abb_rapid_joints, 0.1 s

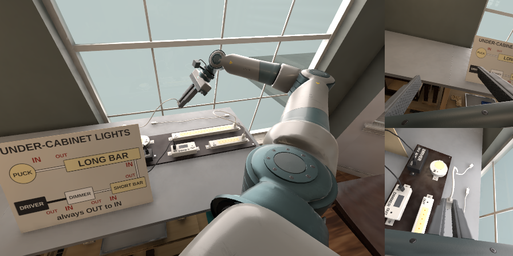R joints 81 91 -75 103 -64 62 -54, 547 -508 192, 45 47 -76, 83 -53 17, 13. L joints -14 54 56 125 -76 74 -1, 460 470 275, 76 -55 -35, -45 -83 32, 128. Torso joints 635. Base. Head -50 41. Camera 105 -65 569, 48 -58 -65, -77 -64 0
T_ROB_R: MoveAbsJ [81.2,91.0,-75.4,103.2,-64.2,62.2,-53.8], vmax, fine, tool0;
T_ROB_R: g_MoveTo 12.8;
T_ROB_L: MoveAbsJ [-14.4,53.8,56.1,124.9,-75.7,74.0,-0.9], vmax, fine, tool0;
T_ROB_L: g_MoveTo 128.0;
Set_torso [634.8];
Set_base [0.0,0.0,0.0];
Set_head [-50.2,40.7];

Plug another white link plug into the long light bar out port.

T_ROB_R: MoveAbsJ [73.8,92.7,-83.7,103.4,-42.7,49.7,-72.3], vmax, fine, tool0;
T_ROB_R: g_MoveTo 0.0;
T_ROB_L: MoveAbsJ [-14.4,53.8,55.9,124.8,-75.8,74.0,-0.9], vmax, fine, tool0;
Set_base [-0.1,-0.2,0.0];
